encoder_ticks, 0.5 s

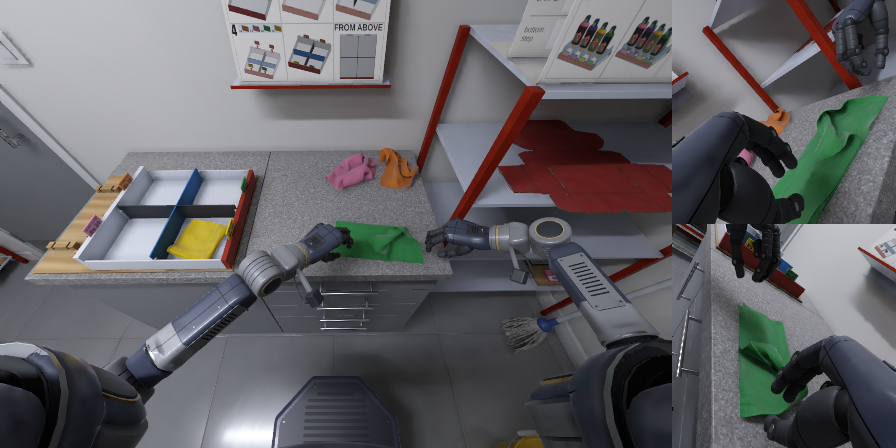R joints 82 56 -90 81 113 -65 -80, 462 -273 63, 16 32 -94, 41 84 35, 20, tips 15 30 124, 23 65 125, 6 65 125, -10 40 66, -21 39 59. L joints 66 31 -106 108 27 -31 3, 454 -15 83, 35 -36 -86, -60 62 -50, 23, tips 15 -28 125, 24 -66 125, 6 -66 125, -10 -40 67, -21 -39 59. Torso joints 651. Base. Head 0 52. Camera 108 -1 635, 61 0 -79, 0 -100 0
2982,2686,1021,2970,3334,1313,1138,20,15,30,124,23,65,125,6,65,125,-10,40,66,-21,39,59,2794,2406,843,3282,2360,1701,2083,23,15,-28,125,24,-66,125,6,-66,125,-10,-40,67,-21,-39,59,651,0,0,2048,2048,2640

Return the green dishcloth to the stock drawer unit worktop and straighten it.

3049,2704,1017,3026,3341,1330,1185,14,15,34,123,23,63,125,6,63,125,-10,40,66,-21,40,59,2638,2187,979,3189,2156,1719,2080,29,15,-25,124,24,-69,125,6,-68,125,-10,-40,67,-21,-39,60,651,0,0,2048,2047,2640
